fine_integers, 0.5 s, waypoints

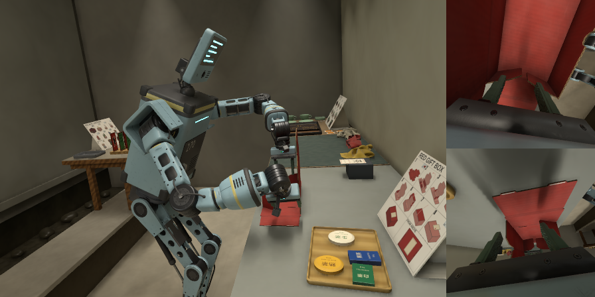R 546 -237 66, 4 68 -73, -100 -4 -9, 78. L 505 97 82, 3 -1 -100, -100 -5 -3, 60. Base. Camera 682 -1320 546, -31 93 -22, 95 29 -11
54588,-23658,6558,-18301,16942,6284,7828,50472,9705,8234,-22702,21532,-387,6032,0,0,0

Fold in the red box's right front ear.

51904,-19124,6667,-18734,17442,5604,7828,50072,10017,6337,-22744,21632,-107,6201,3,2,-3
